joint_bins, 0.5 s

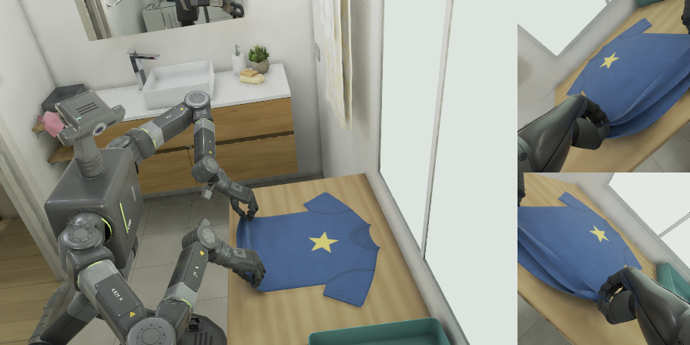R joints 77 53 -83 133 41 -79 71, 420 -141 37, 0 0 -100, 98 20 0, 1, tips 17 44 121, 21 60 125, 5 59 124, -12 55 122, -28 57 109. L joints 106 47 -115 135 42 -70 93, 412 135 36, 1 0 -100, -99 14 -1, 0, tips 16 -47 121, 21 -60 125, 3 -54 123, -12 -54 122, -28 -55 109. Torso joints 219. Base. Camera 551 -994 961, -5 83 -55, 99 -3 -14

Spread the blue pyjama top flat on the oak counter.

146 128 144 130 151 117 124 0 128 129 128 128 127 128 128 128 128 128 128 128 128 127 128 152 130 140 127 160 125 116 1 128 128 128 128 128 128 128 128 128 128 128 128 128 128 128 129 128 128 128
